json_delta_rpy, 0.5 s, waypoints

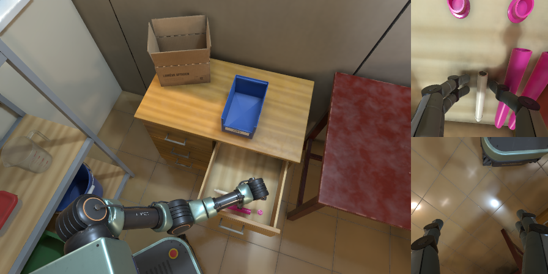R 432 -238 538, 0 0 -100, 0 100 0, 126, tips 0 -75 146, 12 74 147, -12 74 147. L 548 184 450, -13 17 -98, -69 -72 -3, 33, tips 0 26 145, 12 -24 146, -12 -25 146. Camera 330 12 1625, 17 40 -90, 89 -45 -4

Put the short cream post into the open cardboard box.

{"right": {"position": {"x": 0.0, "y": 0.1, "z": 0.0}}, "left": {"position": {"x": 0.2, "y": -0.8, "z": 0.3}, "rotation": {"roll": -0.1, "pitch": -0.1, "yaw": 0.0}, "grip": 0.18, "thumb": {"thumb_x": 0.0, "thumb_y": -6.5, "thumb_z": 0.0}, "index": {"index_x": 0.0, "index_y": 6.3, "index_z": 0.0}, "middle": {"middle_x": 0.0, "middle_y": 5.2, "middle_z": 0.0}}}
